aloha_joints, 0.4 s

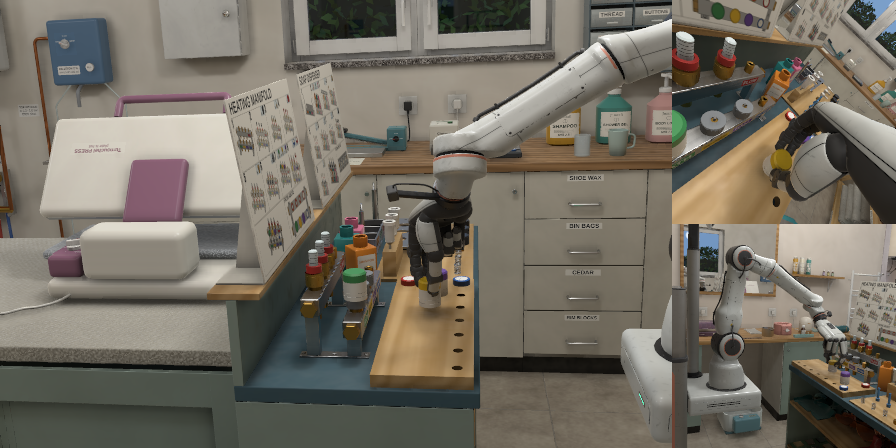R joints -6 1 120 -63 69 82, 538 -78 949, 0 0 -100, 31 -95 0, 32, tips 21 41 176, 33 94 178, 9 94 177, -14 58 81, -31 59 73. Torso joints 441. Base. Camera 450 1349 1435, 17 -95 -25, -98 -17 -5
[-0.101, 0.014, 2.091, -1.093, 1.204, 1.433, 0.24, 0.021, 0.041, 0.176, 0.033, 0.094, 0.178, 0.009, 0.094, 0.177, -0.014, 0.058, 0.081, -0.031, 0.059, 0.073, 0.441, 0.000, 0.000, 0.000]

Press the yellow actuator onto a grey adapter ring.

[-0.112, 0.052, 1.909, -1.024, 1.183, 1.155, 0.13, 0.023, 0.065, 0.169, 0.032, 0.081, 0.174, 0.009, 0.082, 0.172, -0.014, 0.060, 0.079, -0.031, 0.060, 0.072, 0.441, 0.000, 0.000, 0.000]
